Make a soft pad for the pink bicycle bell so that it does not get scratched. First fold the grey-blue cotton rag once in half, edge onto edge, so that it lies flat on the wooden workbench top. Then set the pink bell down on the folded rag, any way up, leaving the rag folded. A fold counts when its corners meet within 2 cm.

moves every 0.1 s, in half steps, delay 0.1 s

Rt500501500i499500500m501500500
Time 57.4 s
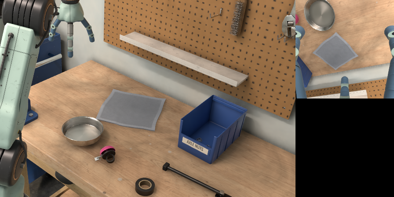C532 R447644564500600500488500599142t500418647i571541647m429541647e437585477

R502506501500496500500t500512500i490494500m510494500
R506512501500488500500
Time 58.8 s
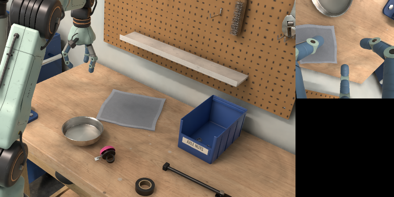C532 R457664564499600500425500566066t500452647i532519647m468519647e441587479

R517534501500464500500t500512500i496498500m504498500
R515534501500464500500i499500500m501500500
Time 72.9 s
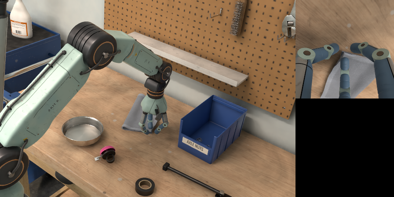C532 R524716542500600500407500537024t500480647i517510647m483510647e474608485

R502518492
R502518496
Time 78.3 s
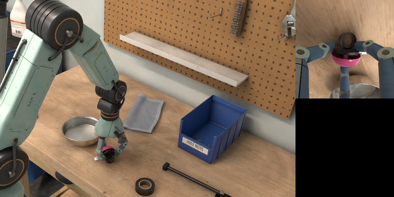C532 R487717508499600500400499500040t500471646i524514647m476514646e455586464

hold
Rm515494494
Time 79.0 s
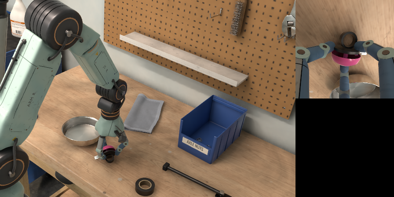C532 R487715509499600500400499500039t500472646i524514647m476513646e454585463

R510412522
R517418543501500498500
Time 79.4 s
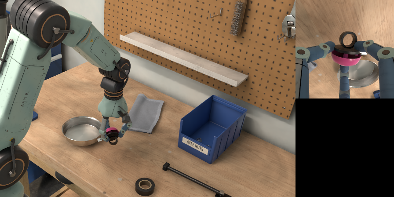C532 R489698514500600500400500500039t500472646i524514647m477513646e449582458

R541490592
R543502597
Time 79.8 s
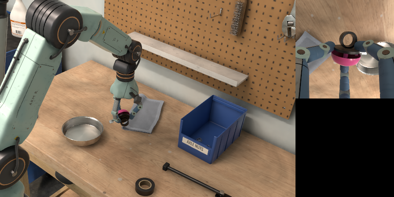C532 R499693536500600500400500500039t500472646i524514647m477513646e458591474

R543506597
R542506595
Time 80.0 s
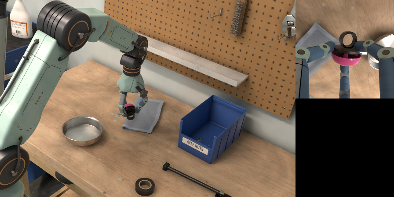C532 R503694544500600499400500500039t500472646i525514647m477513646e460593478

R544506596
R542514590
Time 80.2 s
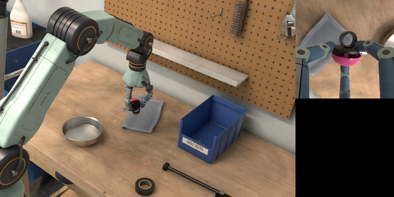C532 R507694554500600499400500500039t500472646i525514647m477514646e463600486

R539526587504500497500
R531540574506500496500
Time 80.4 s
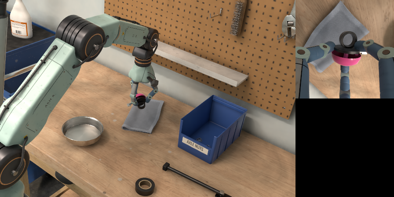C532 R512696564500600499400500500039t500472646i525514647m477514646e467609494

R527548561507500494500
R520542542506500496500
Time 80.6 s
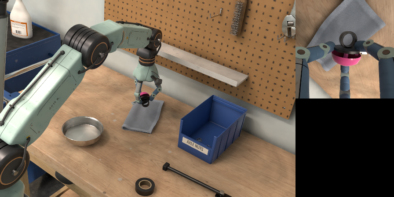C532 R516700572501600501400501500039t500472646i525514647m477514646e469617500

R513532528505500498500
R508516515
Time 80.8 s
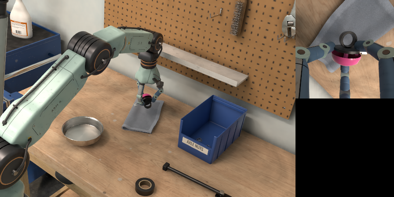C532 R518705577502600502400502500039t500472646i525514647m477514646e471624504

hold
R500500500501500498500
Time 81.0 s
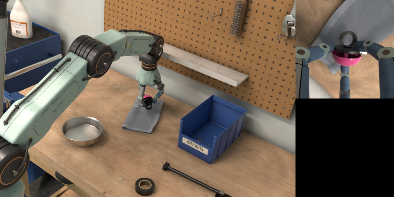C532 R519707579502600504400502500039t500472646i525514647m477514646e471626505

hold
hold
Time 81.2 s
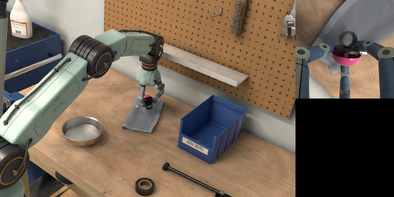C532 R519707579503600504400503500039t500472646i525514647m477514646e471626505

R500516496499500502500
R500534491496500505500
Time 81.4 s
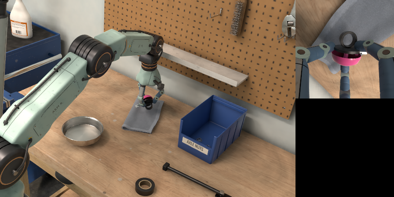C532 R519707579503600504400503500039t500472646i525514647m477514646e471626505

R499536493
R499526497
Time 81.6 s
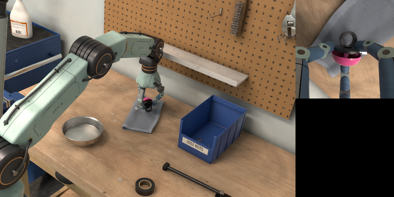C532 R519711578502600503400502500039t500472646i525514647m477514646e472628505

R498512499
R500504500t500509496i487491494m511496496
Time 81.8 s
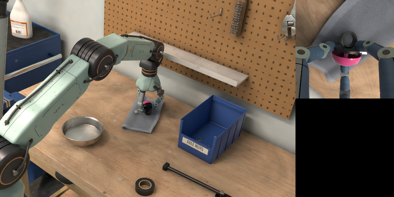C532 R519714578501600502400501499039t500472646i525514647m477514646e472629506

Rt500503499i496497499m504498499
Rt500499500i501500500m499500500
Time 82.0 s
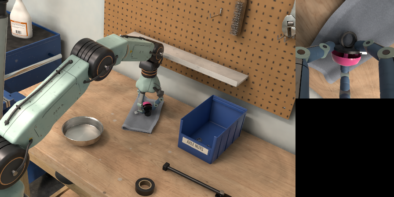C532 R519714578501600502400501500039t500472646i525514647m477514646e472629506

Rt500497500i502502500m497502500
Rt500495500i504502500m496503500
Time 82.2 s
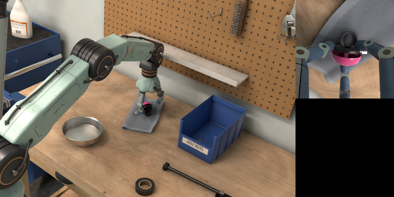C532 R519714578501600502400501500042t500471646i527514647m476514646e472629506

Rt500484500i513508499m486508500
Rt500487500
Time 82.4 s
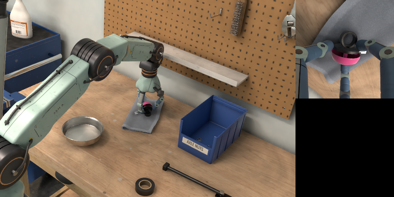C532 R519714578501600502400501500048t500467646i529516647m474516646e472629506

Ri508505499
Rt500498500i502502500m496502500
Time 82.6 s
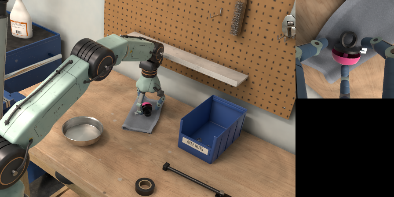C532 R519714578501600502400501500069t500457646i538521646m464521646e472629506

hold
hold
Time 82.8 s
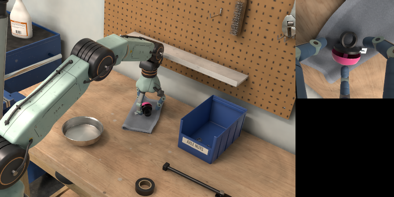C532 R519714578501600502400501500072t500456646i539522646m462522646e472629506

hold
R500478500
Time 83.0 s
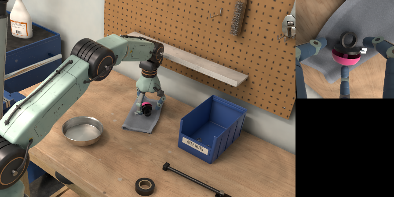C532 R519714578501600502400501500072t500456646i538522646m462522646e472629506

R498454499
R496438498498500499500
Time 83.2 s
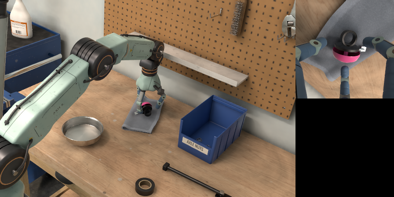C532 R519711578501600502400501500072t500456646i538522646m462522646e472628506

R495430496t500494500i505503500m495503500
R491426487497500501500t500482500i516509500m484509500
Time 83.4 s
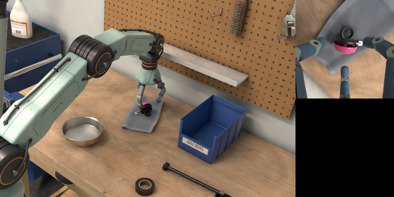C532 R518704578502600501400502500072t500456646i538522647m462522646e471626505

R483424474t500470500i525514500m475514500
R475422464499500502500t500469500i525514500m475514500
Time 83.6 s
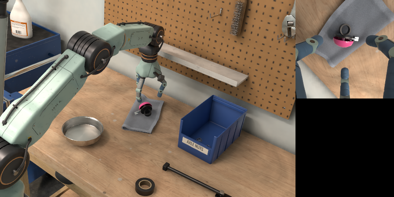C532 R517696576501600501400501500094t500444647i547527647m453527647e470622503

R472424460t500480500i519511499m481511499
R478440467497500501500
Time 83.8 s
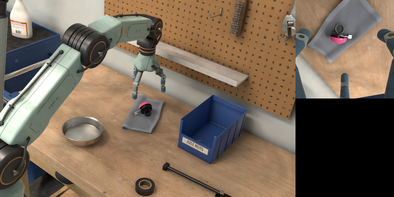C532 R514687572501600501400501500134t500423647i564537647m436537647e468615499

R485460480t500497500
R493480490
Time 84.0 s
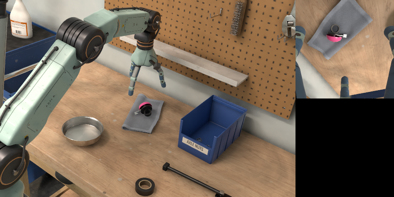C532 R512681568501600500400501500142t500419647i571541646m430541646e466609495

R499494497499500502500
hold
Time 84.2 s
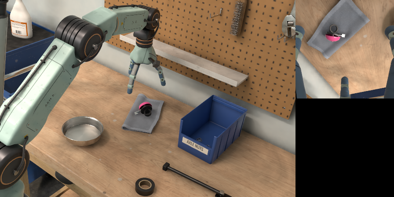C532 R511679568500600500400500500142t500417647i571541646m429541646e465608494

Rt500501500
hold
